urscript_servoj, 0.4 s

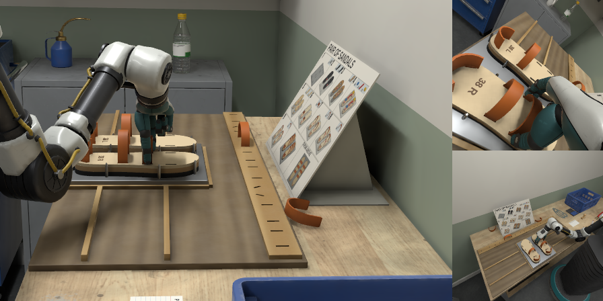R joints 18 6 107 21 -89 -24, 503 -208 70, 3 -3 -100, 87 50 1, 71, tips 15 4 124, 23 90 125, 6 90 125, -10 43 56, -22 42 51. Torso joints 444. Base. Camera -787 -993 525, 87 41 -29, 43 -90 3
servoj([0.3072, 0.0963, 1.8639, 0.3744, -1.5590, -0.4230])
rq_move(66)
set_thumb([0.015, 0.004, 0.124])
set_index([0.023, 0.090, 0.125])
set_middle([0.006, 0.090, 0.125])
set_ring([-0.010, 0.043, 0.056])
set_little([-0.022, 0.042, 0.051])
set_torso([0.444])
set_base([0.000, 0.000, 0.0000])

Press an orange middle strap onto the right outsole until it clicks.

servoj([0.2860, 0.0984, 1.8240, 0.3807, -1.5102, -0.4415])
rq_move(105)
set_thumb([0.017, 0.046, 0.117])
set_index([0.022, 0.071, 0.125])
set_middle([0.006, 0.068, 0.121])
set_base([0.000, 0.000, -0.0003])
